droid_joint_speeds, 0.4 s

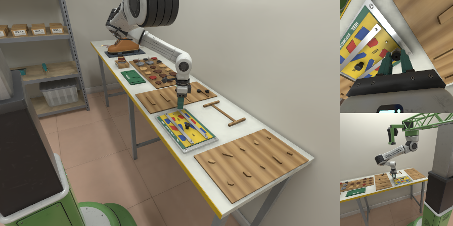R joints -88 76 126 117 -59 -66 -4, 578 141 914, 0 0 -100, 58 82 0, 26. Torso joints 596. Base. Camera 20 -512 1450, 50 66 -57, 82 -57 5

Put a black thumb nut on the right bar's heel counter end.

[0.01, -0.02, 0.03, -0.03, 0.02, 0.03, 0.04, 1.00, 0.000, 0.000, 0.000, 0.000]
